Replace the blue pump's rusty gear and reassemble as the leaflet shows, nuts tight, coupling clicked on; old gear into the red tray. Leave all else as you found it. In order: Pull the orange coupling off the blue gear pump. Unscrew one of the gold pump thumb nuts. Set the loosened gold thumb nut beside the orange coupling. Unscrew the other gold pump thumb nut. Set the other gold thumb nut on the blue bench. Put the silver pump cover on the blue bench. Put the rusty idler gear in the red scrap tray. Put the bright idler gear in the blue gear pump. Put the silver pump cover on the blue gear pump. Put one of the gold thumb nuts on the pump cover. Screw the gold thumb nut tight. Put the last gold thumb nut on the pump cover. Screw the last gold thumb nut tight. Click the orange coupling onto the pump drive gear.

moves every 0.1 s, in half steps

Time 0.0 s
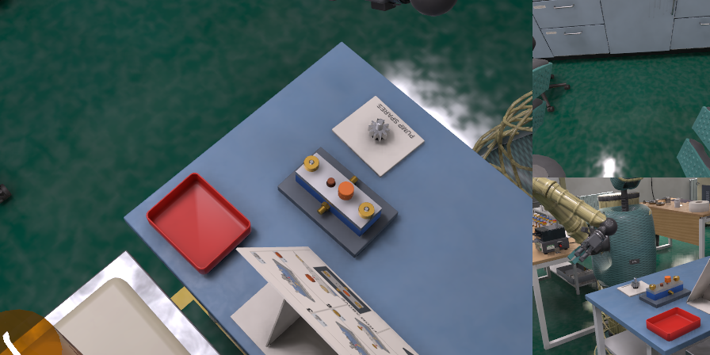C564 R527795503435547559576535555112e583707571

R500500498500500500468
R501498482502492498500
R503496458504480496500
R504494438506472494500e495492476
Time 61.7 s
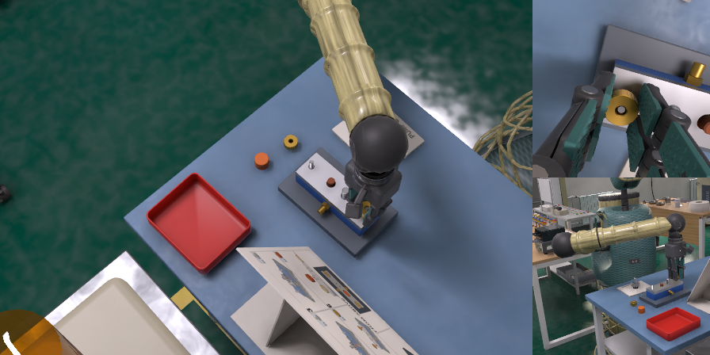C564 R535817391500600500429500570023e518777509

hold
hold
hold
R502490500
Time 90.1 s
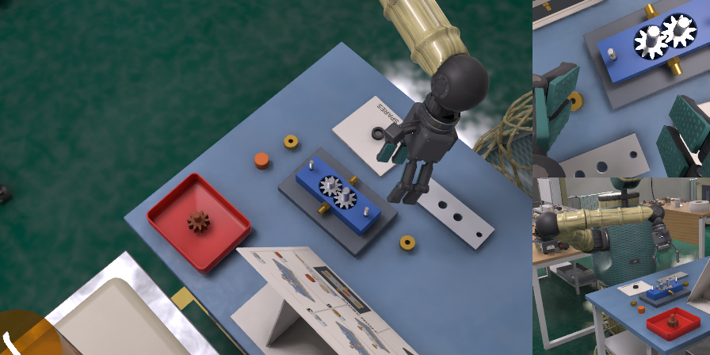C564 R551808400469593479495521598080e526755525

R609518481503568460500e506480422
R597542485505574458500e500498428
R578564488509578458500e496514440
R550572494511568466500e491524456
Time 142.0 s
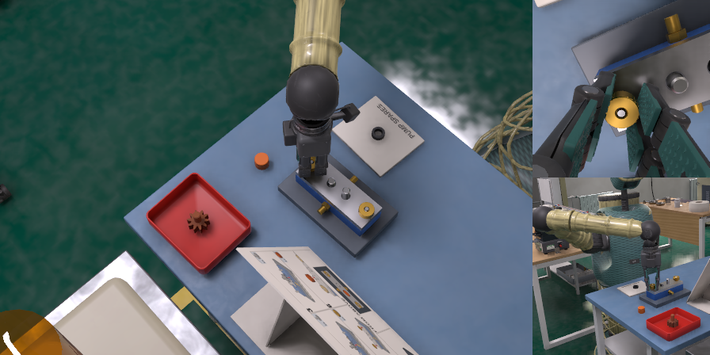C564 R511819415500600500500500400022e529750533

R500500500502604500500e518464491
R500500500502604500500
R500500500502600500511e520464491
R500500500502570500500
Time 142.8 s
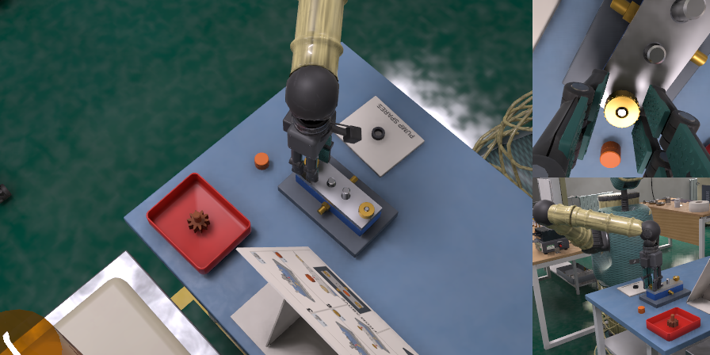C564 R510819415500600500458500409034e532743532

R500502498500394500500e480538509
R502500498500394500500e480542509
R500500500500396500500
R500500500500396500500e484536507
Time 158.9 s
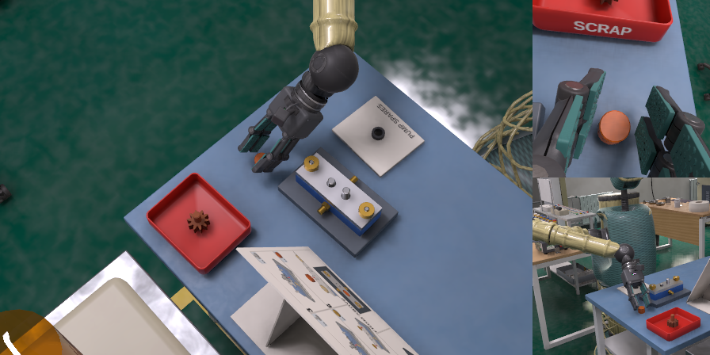C564 R486828424439571465449499586039e532758560

R500512498
R502504500
hold
hold
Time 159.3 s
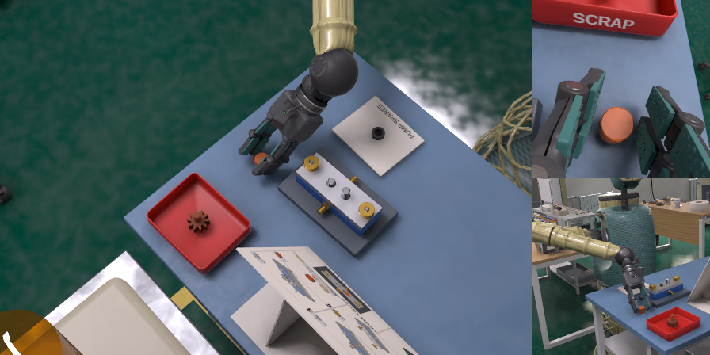C564 R486831424439571464449499586039e532759560

R500498498500500500475
R500498498
hold
hold
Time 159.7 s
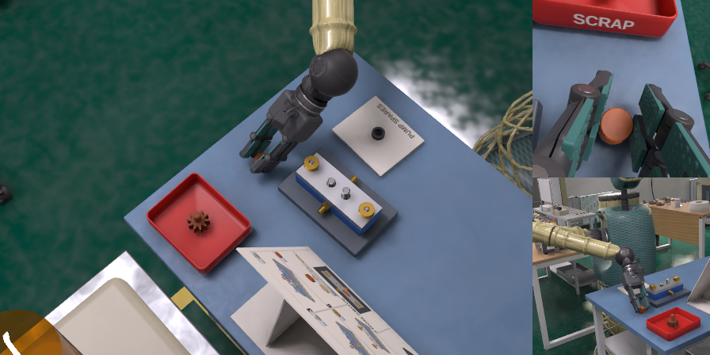C564 R486831424439571464449499586027e532759560

hold
hold
R500490500
R500476500
R502450498500496498500e514480510
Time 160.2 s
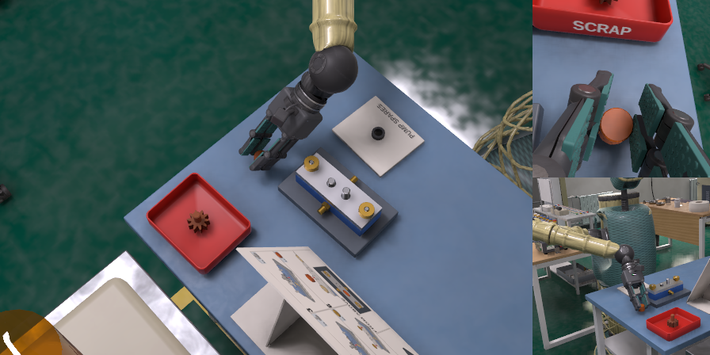C564 R486828424439571464449500586027e532758560

R506426494500492498500e518474515
R518412487500490500500e522464513
R535412475500488500500e520460501
R557428460500486500500e514464486
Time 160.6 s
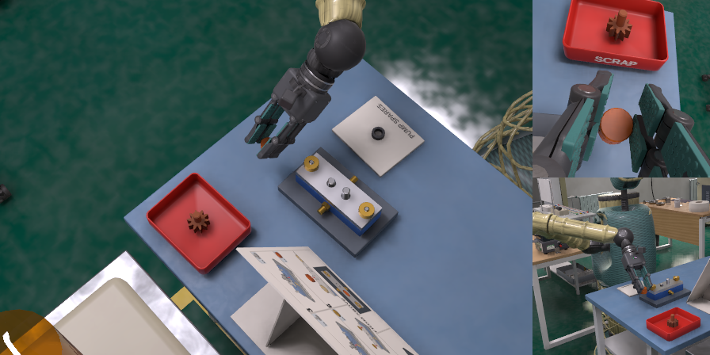C564 R491809420443571459442500581027e536751562

R576450450500486500500e509466474
R584476445500488500500e503470464
R588492443500488500500e497474454
R588500441500488500500e496476450
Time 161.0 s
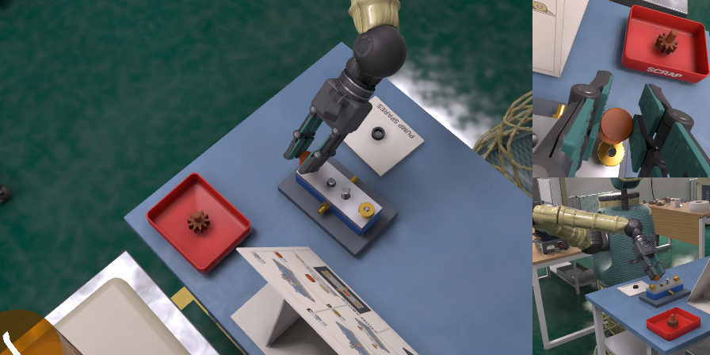C564 R510805408446571454435499576027e537744554

R586502443500490500500e496478448
R576510450500490498500
R557514462498492498500
R531510481498494500500
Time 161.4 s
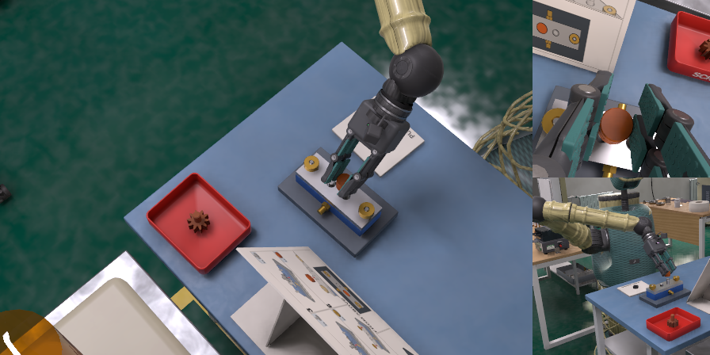C564 R524807399450571451430500572027e537740544

R510504494
hold
hold
R500508500
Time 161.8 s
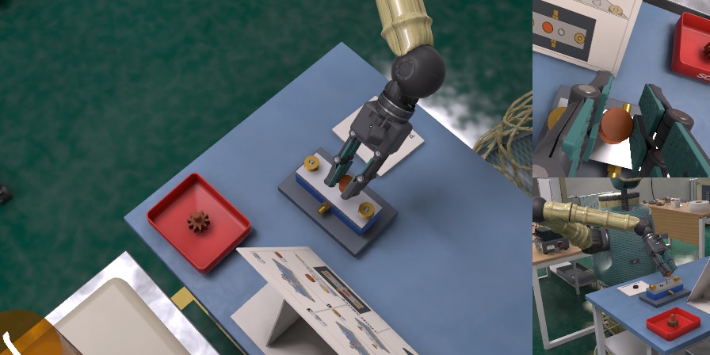C564 R525807398450571450429500571027e537740543

R500518500
R500520500e492512496
R500516500e492512498
R500512500e494508498
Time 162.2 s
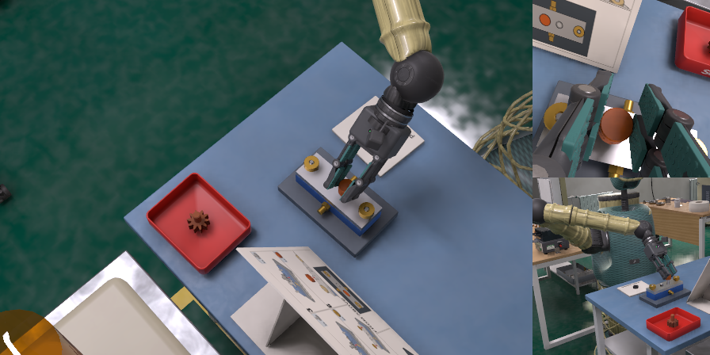C564 R525811398450571450429500571027e535742543

R502514500e496506496
R500518500e496508496
R500518500e496508496
R500518500e494508496
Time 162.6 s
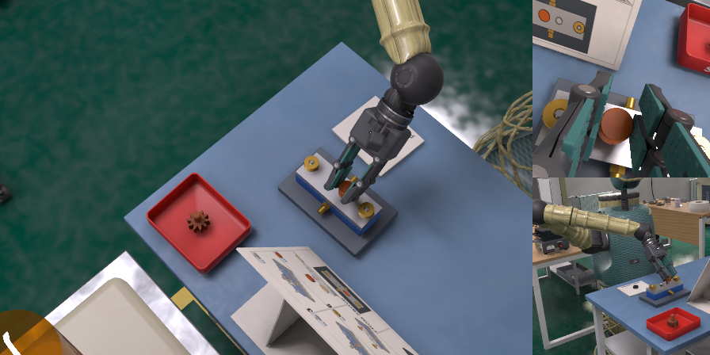C564 R525813399449570450429500571027e535743542

R500522500e494508494
Re494510496
hold
hold
R500504498
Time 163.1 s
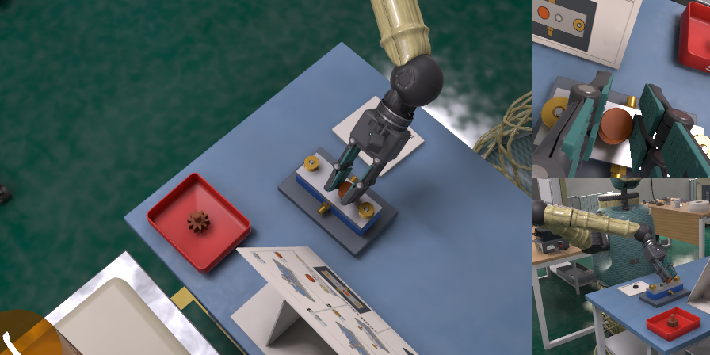C564 R525814399449570450429500571027e534744542

R500496498
R500494498
hold
R500496500
hold
R502500500
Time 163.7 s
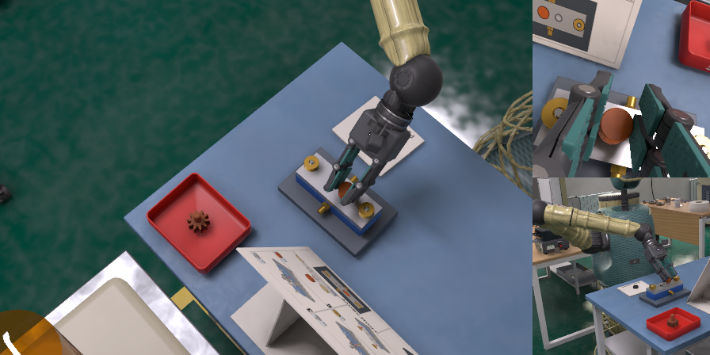C564 R525814398450571450429500571027e534743542

hold
hold
hold
R500498500500500500513
hold
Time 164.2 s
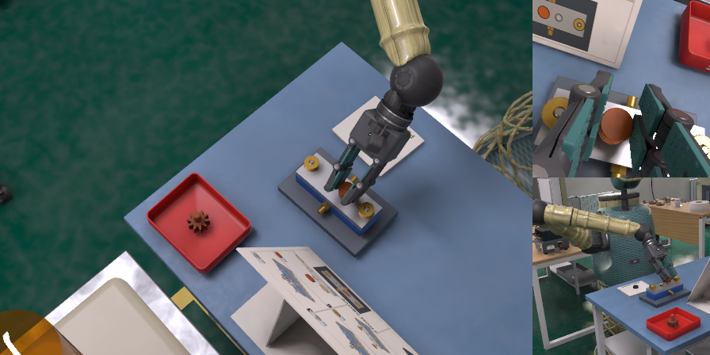C564 R525814398450571450429500571027e534743542

hold
hold
R500500498500500500530
R502480500
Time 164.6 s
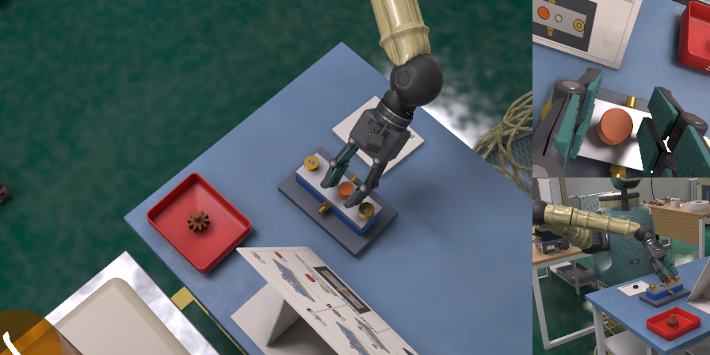C564 R525814399450571450430500571051e534743542

R506454504
R520436515e523474525
R533434529e527476537
R539434539e533474545
